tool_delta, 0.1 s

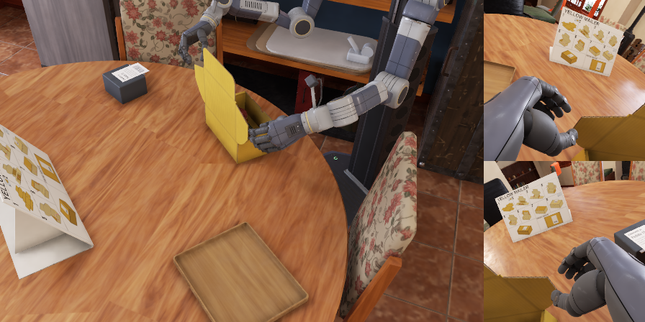R -136 833 1399, 15 54 -83, -98 0 -18, 26, tips 15 26 124, 21 67 125, 4 67 125, -13 68 122, -27 70 110. L 63 834 1026, -61 54 58, 69 0 72, 26, tips 15 -26 124, 21 -68 125, 4 -68 125, -12 -68 122, -27 -70 110. Base. Camera 1038, 1 68 73, 100 -2 0

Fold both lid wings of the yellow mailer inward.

R500500516500500500496t501505499i500498499m500499499r500498500l500498500 L500501516500500500496t500499500i500501500m500501500r500502500l500502500 B500500500
